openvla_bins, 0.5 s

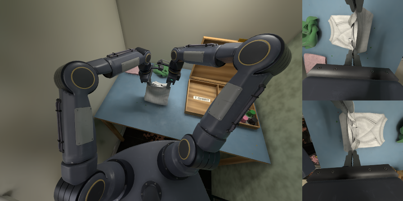R 108 -91 723, -14 59 80, 25 -76 60, 3. L -10 -114 740, 15 45 88, -24 88 -41, 4. Base. Head -15 57. Camera 706, 0 -54 -84

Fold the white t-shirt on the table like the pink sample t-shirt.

130 123 133 127 128 128 1 130 123 133 129 129 128 3 128 128 128 128 128
